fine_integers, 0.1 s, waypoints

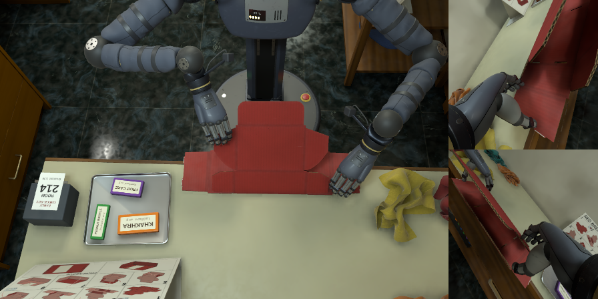R 445 -119 125, 14 8 -99, 86 48 16, 59, tips 15 10 124, 21 84 125, 4 84 125, -12 85 122, -27 87 109. L 532 245 17, 2 0 -100, -76 65 -1, 84, tips 14 3 125, 21 -97 126, 4 -96 125, -12 -97 122, -28 -96 106. Base. Camera 1015 6 1218, -42 -9 -90, -7 100 -7
44544,-11882,12505,15514,26269,2107,5948,1517,966,12410,2138,8389,12479,395,8439,12505,-1241,8509,12167,-2734,8686,10921,53220,24543,1657,-13124,28363,-83,8426,1430,271,12470,2122,-9663,12557,374,-9647,12512,-1245,-9689,12163,-2772,-9631,10645,0,0,0

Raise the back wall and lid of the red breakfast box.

45554,-11678,13062,15074,26540,2288,5815,1424,971,12387,2138,8289,12579,404,8522,12535,-1244,8451,12168,-2725,8729,10940,53082,24652,230,-13239,28528,185,8809,1845,208,12444,2112,-9646,12587,317,-10321,12611,-1242,-9705,12161,-2758,-9817,10539,-7,-1,-2
